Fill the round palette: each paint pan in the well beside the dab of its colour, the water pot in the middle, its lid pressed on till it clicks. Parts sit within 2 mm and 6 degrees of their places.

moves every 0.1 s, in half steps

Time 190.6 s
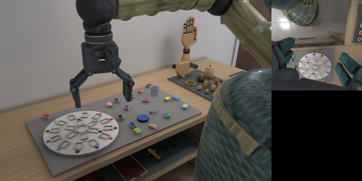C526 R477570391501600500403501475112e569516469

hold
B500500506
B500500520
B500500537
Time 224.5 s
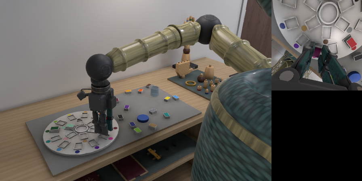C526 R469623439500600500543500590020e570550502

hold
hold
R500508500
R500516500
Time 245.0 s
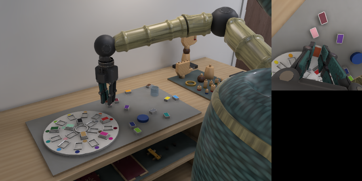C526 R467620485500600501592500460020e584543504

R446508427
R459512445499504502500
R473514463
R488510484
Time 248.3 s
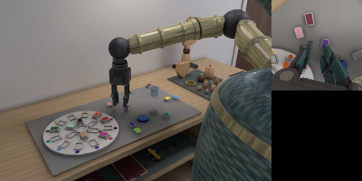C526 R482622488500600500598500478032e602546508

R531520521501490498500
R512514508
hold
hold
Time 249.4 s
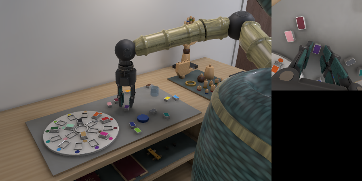C526 R488625492500600500599500484032e606548509

hold
R500512500
R500524500500502500500
R500522500
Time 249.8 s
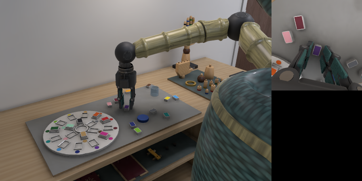C526 R488628492500600500599500483032e605549509

R500514500
hold
R498502499500500500484
hold
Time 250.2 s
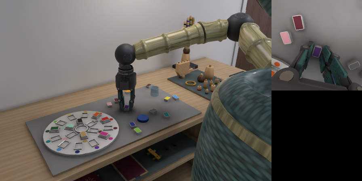C526 R488630492500600500599500483029e605549510

R500500500500498500500
hold
hold
hold
R500482500
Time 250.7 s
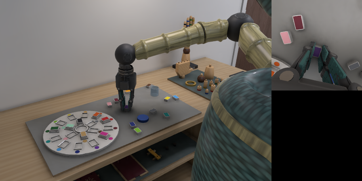C526 R488630492500600500599500484020e605550510

R499468496500498500500
R491466479500490500500
R483474458500482500500
R469478431500474500500e460492493
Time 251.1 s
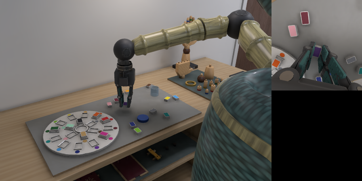C526 R486623487500600500600500491020e603546508

R459480408500470500500e443494490
R456486396500468500500
R454488396500468500500
R456492396498468499500
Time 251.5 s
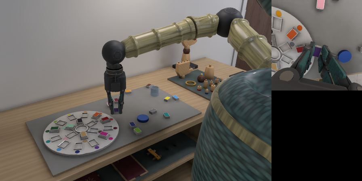C526 R477620467500600501599500515020e589544505

R456494396498468499500e425498479
R456498396499468502500e423502477
R457500399499468502500e424502475
R458502403499468502500e425504473
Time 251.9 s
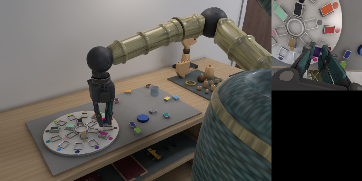C526 R467619444500600501592500539020e572543500

R462506413498468499500
R473512432498474499500
R483514456499482502500
R491510479499490502500
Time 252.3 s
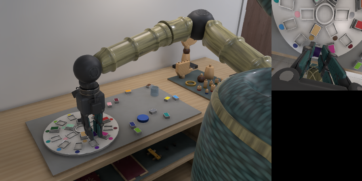C526 R461622429500600500583500556020e560544495

hold
hold
R500500500
R502502501
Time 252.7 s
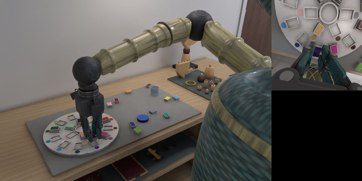C526 R460622428500600500582500557020e559545495

R501512502
R499522502
R500524500
R500520500
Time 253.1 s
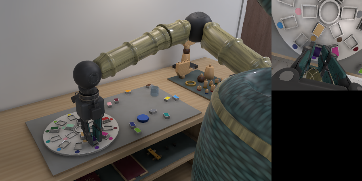C526 R460626429500600500582500557020e559547496

R501512498
hold
hold
R500502500500500500510
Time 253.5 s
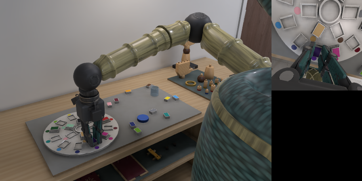C526 R460627429500600500582500557020e558547496

R500498500500500500505
R500490500
R504480501
R519470507500502500500
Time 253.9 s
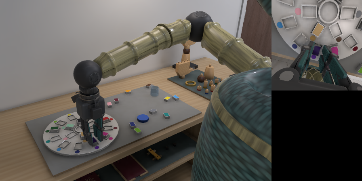C526 R461625429500600500582500557025e559546496

R538468519500504500507e543488516
R566480533500504500500e571494530
R590496544500504500500e592498536
R599502548500504500500e602496535
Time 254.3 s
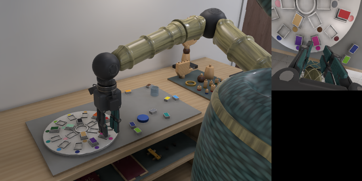C526 R477621436499600500584501554032e574544501

R599502548501504498500e605502533
R592506544499504498500
R584512540499504498500
R564518532501504498500
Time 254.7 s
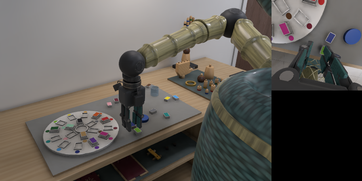C526 R496623446499600500586501552032e596545507

R542520520
R518514509
hold
hold
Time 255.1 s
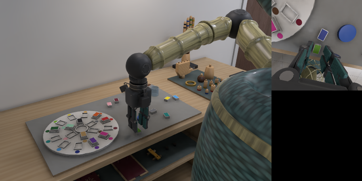C526 R500625447500600500586500551032e602546508

hold
R498512499500502500500
R498524501
R498522499
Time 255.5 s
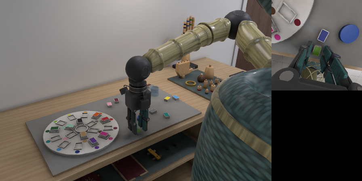C526 R500628448500600500586500550032e601547508

R500512500e497514503
R500506500
R500504500500500500484
hold
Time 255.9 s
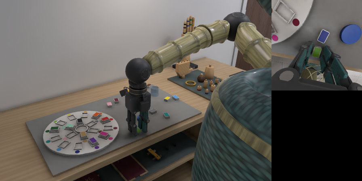C526 R500630448500600500586500550032e601549509

R501498498500498500500
hold
hold
hold
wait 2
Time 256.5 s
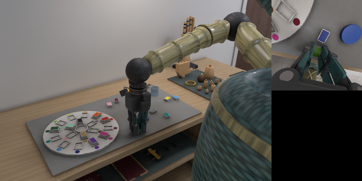C526 R500630448500600500586500551020e601549509

R498484499
R496468501
R481464503500494500500
R459472505500488500500
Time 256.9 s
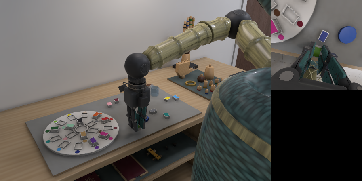C526 R498625448500600500585500553020e601546508

R426478511500482500500
R405482515500480500500e425506487
R396486515500478500500e417512485
R394490516502478501500e414510480
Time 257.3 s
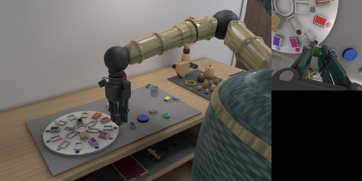C526 R480620451501600499576500565020e586547506

R394490516501478502500e417508477
R394492516501478502500e418512475
R394496516501478502500e416516473
R396502517501480502500e419520471
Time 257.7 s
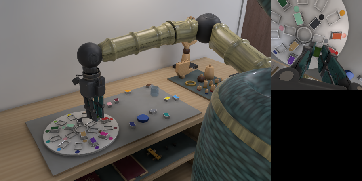C526 R459619454501600499566500575020e567549500

R394504516501480502500e418522467
R396506517501478502500
R400508516501478502500
R409512514501480502500
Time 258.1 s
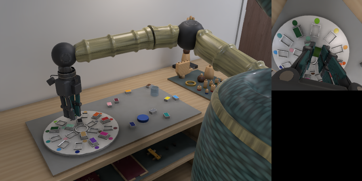C526 R434620459501600499552500586020e549554493

R431518510501482502500
R454522508501486502500
R480514505
hold
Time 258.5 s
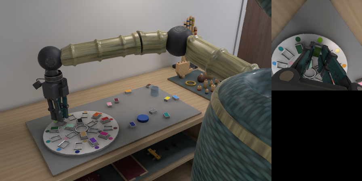C526 R423623460500600499543500590020e541558488

R500500500502500501500
R500500500
R500502500
R501506502
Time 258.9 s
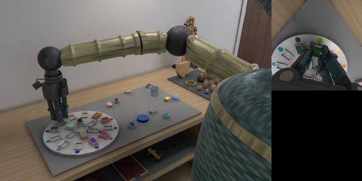C526 R423623460500600500543500590020e540558488

R501514502
R502520501
R502520501
R500510500
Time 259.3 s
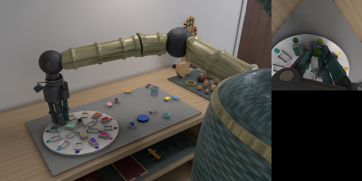C526 R423627461500600500543500590020e541560488

hold
hold
R500502500500500500510
R500498500500500500505
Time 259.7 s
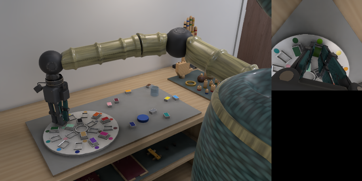C526 R423627461500600500543500590020e540560488

R500490500
R502480501
R513470512500494500500
R527468530500486500507
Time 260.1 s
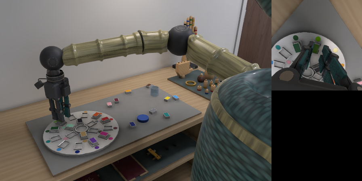C526 R424623462500600500541500591025e542558489

R548478553500482500500
R562492569500478500500
R568500577500476500500e575508546
R567502574498476499500e571514543
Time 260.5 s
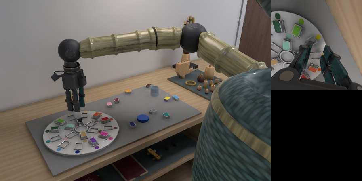C526 R439621477499600500524500597032e556557497

R568504575499478498500e572512539
R568502575501478498500e569510534
R568500575500476500500
R568498577500476500500
